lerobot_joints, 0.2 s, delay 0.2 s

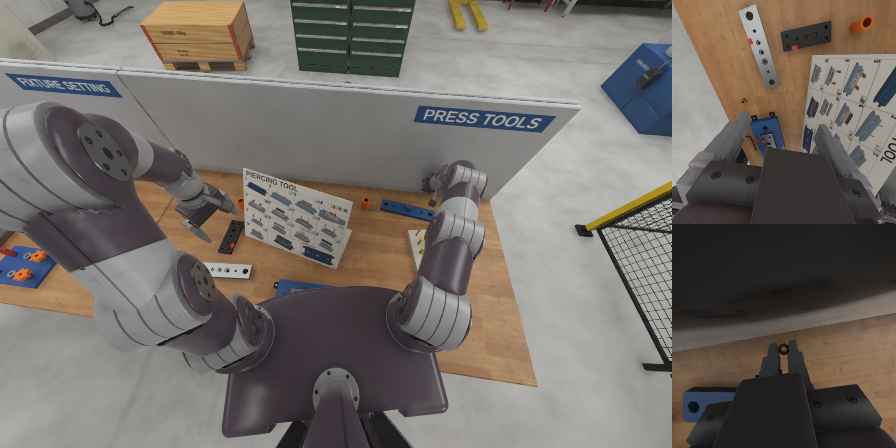R joints 30 83 0 53 19 21 -34, 615 -477 56, 41 -10 -91, -22 -98 0, 15. L joints 20 9 10 120 0 40 35, 359 295 312, 1 1 -100, 82 -58 0, 94. Torso joints 853. Base. Camera 11 -8 863, 50 -4 -86, -9 -100 0
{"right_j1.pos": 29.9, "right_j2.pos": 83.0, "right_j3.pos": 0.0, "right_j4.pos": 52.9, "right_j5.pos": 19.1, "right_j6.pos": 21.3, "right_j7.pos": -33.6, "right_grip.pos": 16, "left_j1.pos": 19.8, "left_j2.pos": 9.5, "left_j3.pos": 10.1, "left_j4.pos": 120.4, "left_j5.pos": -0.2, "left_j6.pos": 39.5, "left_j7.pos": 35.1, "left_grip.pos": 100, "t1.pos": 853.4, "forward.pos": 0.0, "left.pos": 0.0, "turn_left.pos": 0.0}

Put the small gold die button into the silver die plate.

{"right_j1.pos": 29.9, "right_j2.pos": 66.4, "right_j3.pos": 2.6, "right_j4.pos": 66.5, "right_j5.pos": 19.6, "right_j6.pos": 21.1, "right_j7.pos": -34.1, "right_grip.pos": 0, "left_j1.pos": 19.8, "left_j2.pos": 9.6, "left_j3.pos": 10.1, "left_j4.pos": 120.3, "left_j5.pos": -0.2, "left_j6.pos": 39.6, "left_j7.pos": 35.1, "left_grip.pos": 100, "t1.pos": 853.4, "forward.pos": 0.0, "left.pos": 0.0, "turn_left.pos": 0.0}
